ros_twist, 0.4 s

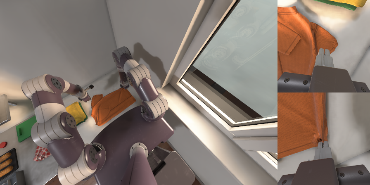R 476 -218 45, 32 -3 -95, 95 2 32, 2. L 514 115 125, 15 -2 -99, 99 1 15, 3. Base. Camera -7 -39 894, 35 -27 -90, -61 -79 0

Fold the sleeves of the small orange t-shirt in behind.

right_twist: {linear: {x: 0.000, y: 0.001, z: 0.000}, angular: {x: 0.00, y: 0.00, z: 0.00}}
right_gripper: {position: 0.000}
left_twist: {linear: {x: 0.052, y: -0.013, z: -0.032}, angular: {x: 0.05, y: 0.18, z: 0.00}}
left_gripper: {position: 0.038}
cmd_vel: {linear: {x: 0.000, y: 0.000}, angular: {z: 0.000}}
